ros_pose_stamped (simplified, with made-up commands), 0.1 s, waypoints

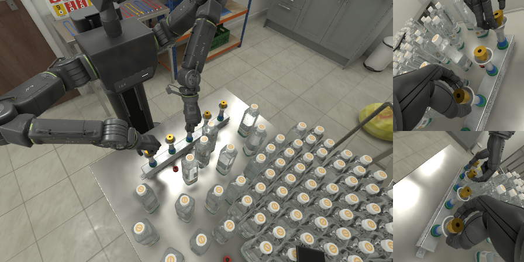R 447 -144 168, -3 -15 -99, 16 98 -15, 36, tips 12 15 105, 20 64 106, 5 64 105, -8 34 55, -18 33 49. L 446 56 167, -14 8 -99, -87 47 16, 36, tips 13 -15 105, 20 -64 105, 5 -63 105, -8 -33 54, -18 -33 49. Base. Camera 831 -242 823, -43 38 -82, 64 77 3
right_pose: {position: {x: 0.4467, y: -0.1439, z: 0.1683}, orientation: {x: -0.079, y: -0.994, z: 0.075, w: 0.007}}
right_gripper: {position: 0.0365}
right_thumb: {thumb_x: 0.0121, thumb_y: 0.0149, thumb_z: 0.1046}
right_index: {index_x: 0.0198, index_y: 0.0641, index_z: 0.1058}
right_middle: {middle_x: 0.0055, middle_y: 0.0638, middle_z: 0.1053}
right_ring: {ring_x: -0.0079, ring_y: 0.0340, ring_z: 0.0546}
right_little: {little_x: -0.0180, little_y: 0.0333, little_z: 0.0490}
left_pose: {position: {x: 0.4460, y: 0.0564, z: 0.1673}, orientation: {x: 0.510, y: -0.857, z: -0.067, w: 0.039}}
left_gripper: {position: 0.0360}
left_thumb: {thumb_x: 0.0131, thumb_y: -0.0150, thumb_z: 0.1046}
left_index: {index_x: 0.0202, index_y: -0.0637, index_z: 0.1053}
left_middle: {middle_x: 0.0054, middle_y: -0.0634, middle_z: 0.1052}
left_ring: {ring_x: -0.0079, ring_y: -0.0334, ring_z: 0.0545}
left_little: {little_x: -0.0180, little_y: -0.0329, little_z: 0.0493}
base: {forward: 0.0000, left: 0.0000, turn_left: 0.000}

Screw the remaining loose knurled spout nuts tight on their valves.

right_pose: {position: {x: 0.4475, y: -0.1414, z: 0.1686}, orientation: {x: 0.230, y: -0.971, z: 0.068, w: -0.017}}
right_gripper: {position: 0.0349}
right_thumb: {thumb_x: 0.0126, thumb_y: 0.0169, thumb_z: 0.1046}
right_index: {index_x: 0.0198, index_y: 0.0612, index_z: 0.1058}
right_middle: {middle_x: 0.0055, middle_y: 0.0618, middle_z: 0.1053}
right_ring: {ring_x: -0.0079, ring_y: 0.0338, ring_z: 0.0558}
right_little: {little_x: -0.0175, little_y: 0.0328, little_z: 0.0497}
left_pose: {position: {x: 0.4480, y: 0.0570, z: 0.1675}, orientation: {x: 0.750, y: -0.657, z: -0.050, w: 0.052}}
left_gripper: {position: 0.0346}
left_thumb: {thumb_x: 0.0130, thumb_y: -0.0169, thumb_z: 0.1046}
left_index: {index_x: 0.0202, index_y: -0.0617, index_z: 0.1053}
left_middle: {middle_x: 0.0054, middle_y: -0.0614, middle_z: 0.1051}
left_ring: {ring_x: -0.0079, ring_y: -0.0334, ring_z: 0.0546}
left_little: {little_x: -0.0175, little_y: -0.0328, little_z: 0.0478}
base: {forward: -0.0001, left: -0.0002, turn_left: -0.001}
